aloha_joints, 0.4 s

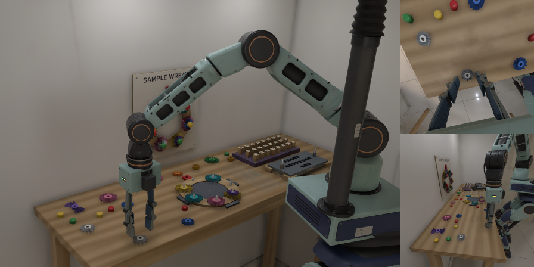R joints -69 50 11 82 -11 50 63, 168 565 828, 0 0 -100, 36 -93 0, 48. Torso joints 328. Base. Camera -856 788 1490, 88 -33 -35, -33 -94 5
[-1.202, 0.871, 0.200, 1.423, -0.196, 0.870, 1.095, 0.35, 0.328, 0.000, 0.000, 0.000]

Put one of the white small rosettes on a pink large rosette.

[-1.207, 0.910, 0.192, 1.422, -0.202, 0.832, 1.099, 0.35, 0.328, 0.000, 0.000, 0.000]
